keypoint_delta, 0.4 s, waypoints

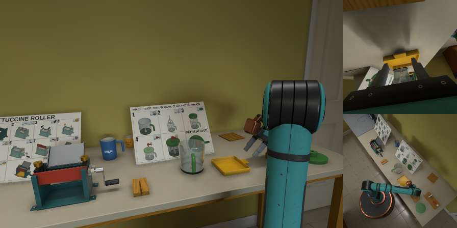R 362 407 911, -65 74 -16, 23 0 -97, 60. Base. Camera 472, -1 23 97, 100 3 0

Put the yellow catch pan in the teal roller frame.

R480529493501501499501501499 B500500500
